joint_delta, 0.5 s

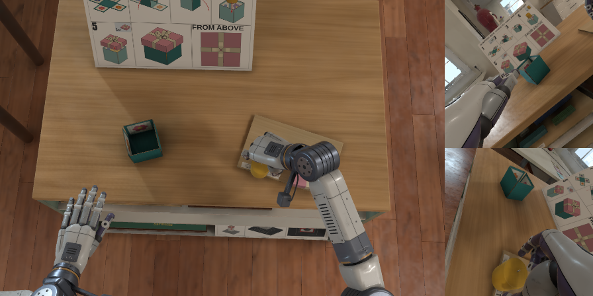R joints 84 45 -69 71 103 -73 -37, 655 -240 780, 1 2 -100, 49 87 2, 42, tips 15 8 124, 15 85 126, 6 44 74, -10 40 66, -22 39 60. L joints 62 51 -54 143 33 -92 66, 478 145 796, 37 -5 -93, -92 14 -37, 29, tips 56 -104 74, 27 -143 97, 5 -153 101, -17 -145 97, -40 -121 87. Torso joints 415. Base. Camera 330 -146 2023, 28 0 -96, 2 -100 1

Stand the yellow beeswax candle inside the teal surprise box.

R500500500499500500500472t500510500i500492500m500500501r500500499l500500499 L500500500500500500500499t500500500i500500500m500500500l499498497 B500500500
